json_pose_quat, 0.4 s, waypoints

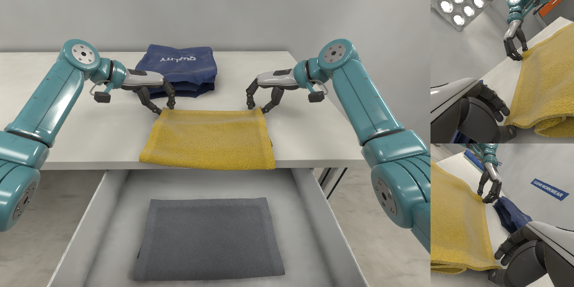R 777 -119 823, 16 25 -96, 50 81 29, 18, tips 15 30 124, 21 63 125, 4 63 125. L 774 145 824, 16 -25 -95, -52 80 -30, 19, tips 15 -30 124, 21 -64 125, 4 -64 125. Base. Head 0 41. Camera 267 0 1133, 75 0 -66, 0 -100 0
{"right": {"position": [0.777, -0.119, 0.823], "rotation": [0.042, 0.269, 0.952, 0.143], "gripper": 0.018, "thumb": [0.015, 0.030, 0.124], "index": [0.021, 0.063, 0.125], "middle": [0.004, 0.063, 0.125]}, "left": {"position": [0.774, 0.145, 0.824], "rotation": [0.043, -0.281, 0.948, -0.144], "gripper": 0.019, "thumb": [0.015, -0.030, 0.124], "index": [0.021, -0.064, 0.125], "middle": [0.004, -0.064, 0.125]}, "base": [0.000, 0.000, 0.000], "head": [0.001, 0.720]}

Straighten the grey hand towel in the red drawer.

{"right": {"position": [0.775, -0.128, 0.824], "gripper": 0.029, "thumb": [0.015, 0.026, 0.124], "index": [0.021, 0.068, 0.125], "middle": [0.004, 0.067, 0.125]}, "left": {"position": [0.771, 0.153, 0.826], "gripper": 0.030, "thumb": [0.015, -0.026, 0.124], "index": [0.021, -0.068, 0.125], "middle": [0.004, -0.069, 0.125]}, "head": [0.001, 0.723]}
